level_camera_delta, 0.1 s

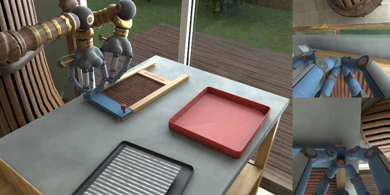R -221 594 995, 0 100 -1, -5 1 100, 33, tips 0 -27 179, 26 0 179, 0 26 178, -27 0 179. L -145 592 1082, -23 94 -25, -7 24 97, 5, tips 0 11 179, 9 -1 180, 0 -13 182, -9 -1 180. Base. Camera 638, 0 54 84, 100 0 0

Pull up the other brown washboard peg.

R500502500500500500501t500499500i501500500m500500500r500500500 L500517500500500500495t500483489i473502481m500531479r526501481 B500500500
